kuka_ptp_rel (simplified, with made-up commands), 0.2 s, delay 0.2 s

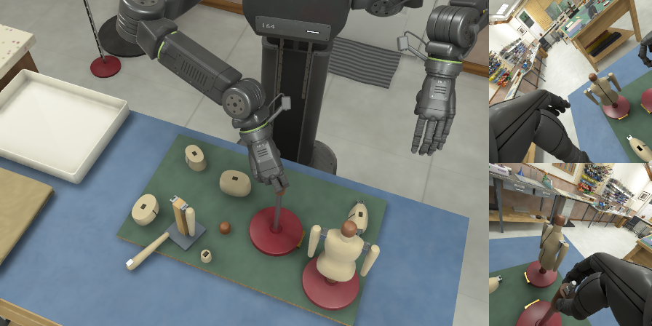R joints 105 23 -108 93 -98 43 -118, 564 45 258, -12 27 -96, 93 38 -1, 19, tips 14 21 104, 20 52 105, 5 53 105, -9 36 47, -18 35 43. L joints -13 124 27 115 99 -57 45, 487 295 397, 0 0 -100, -100 0 0, 81, tips 13 10 103, 18 -89 104, 3 -90 105, -11 -90 102, -24 -88 86. Torso joints 752. Base. Camera 1163 92 1149, -57 -12 -81, -20 98 0

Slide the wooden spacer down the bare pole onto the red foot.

R: PTP_REL {A1 -4.38, A2 -0.79, A3 -1.51, A4 -1.63, A5 -5.69, A6 -2.62, A7 2.64}
R: GRIP(3.6)
